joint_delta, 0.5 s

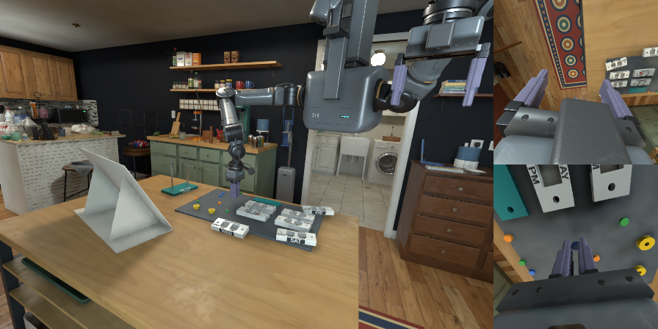R joints 88 49 -123 109 -58 -12 -140, 397 -277 55, 0 -1 -100, 96 29 0, 14. L joints 141 32 -143 76 -83 44 117, 542 374 470, 0 0 -100, 0 -100 0, 94. Torso joints 778. Base. Camera 1086 425 432, -72 -66 -23, -68 73 5

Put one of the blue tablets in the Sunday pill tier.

R466326552423466517607499 L500501501501501499501500 B500500500
